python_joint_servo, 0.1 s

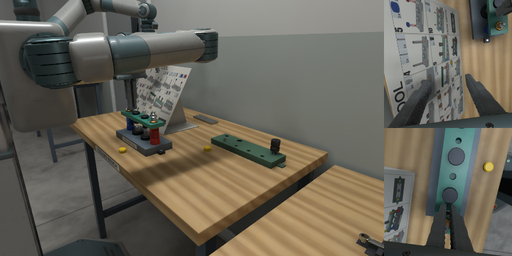R joints 94 6 -86 124 -84 91 25, 371 59 145, 0 0 -100, -100 -6 0, 9. L joints 135 37 -124 109 122 -77 -29, 543 212 279, 0 0 -100, -100 -6 0, 70. Torso joints 663. Base. Camera -17 -908 399, 55 76 -33, 81 -59 0
right.servo_j([1.647, 0.110, -1.497, 2.172, -1.469, 1.595, 0.432])
right.gripper.move(0.009)
left.servo_j([2.349, 0.648, -2.158, 1.897, 2.127, -1.350, -0.509])
left.gripper.move(0.070)
torso.move(0.663)
base.move(0.000, 0.000, 0.000)

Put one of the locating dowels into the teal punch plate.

right.servo_j([1.628, 0.113, -1.519, 2.176, -1.494, 1.589, 0.432])
right.gripper.move(0.000)
left.servo_j([2.348, 0.646, -2.157, 1.893, 2.128, -1.352, -0.513])
torso.move(0.662)
